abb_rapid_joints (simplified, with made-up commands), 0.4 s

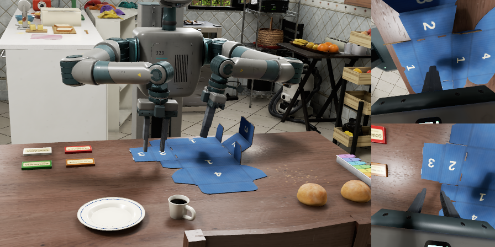R joints 91 32 -84 86 88 -99 55, 679 -203 65, 0 -6 -100, 3 100 -6, 46. L joints 89 24 -82 103 93 -86 -13, 577 10 66, 0 -21 -98, 100 -3 1, 0. Torso joints 514. Base. Camera 2174 -563 672, -90 28 -32, 28 96 5
T_ROB_R: MoveAbsJ [90.6,31.8,-83.5,85.5,87.9,-99.4,55.4], v10, fine, tool0;
T_ROB_R: g_MoveTo 46.3;
T_ROB_L: MoveAbsJ [89.4,24.0,-82.5,102.6,93.3,-85.5,-13.4], v10, fine, tool0;
T_ROB_L: g_MoveTo 0.0;
Set_torso [513.7];
Set_base [0.0,0.0,0.0];

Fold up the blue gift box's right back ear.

T_ROB_R: MoveAbsJ [89.8,31.7,-83.9,85.4,87.4,-98.6,55.2], v10, fine, tool0;
T_ROB_R: g_MoveTo 10.5;
T_ROB_L: MoveAbsJ [86.7,24.5,-83.8,103.1,90.4,-83.7,-13.2], v30, fine, tool0;
T_ROB_L: g_MoveTo 40.0;
Set_base [0.0,-0.1,0.0];
